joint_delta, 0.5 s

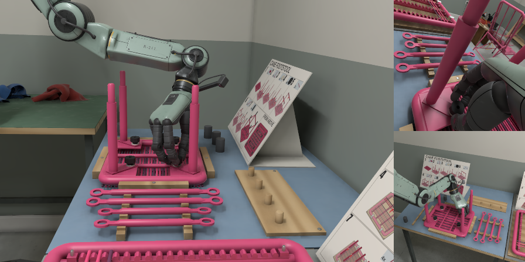R joints -8 31 50 -34 -98 132, 634 -60 56, 15 -9 -98, -51 -86 0, 21, tips 14 37 148, 32 76 150, 8 78 150, -14 52 67. Torso joints 786. Base. Camera 834 -947 372, -16 95 -27, 98 18 3

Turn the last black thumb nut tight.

R499400664464575295506t503496501i499503500m500502500r500498506 B500500500
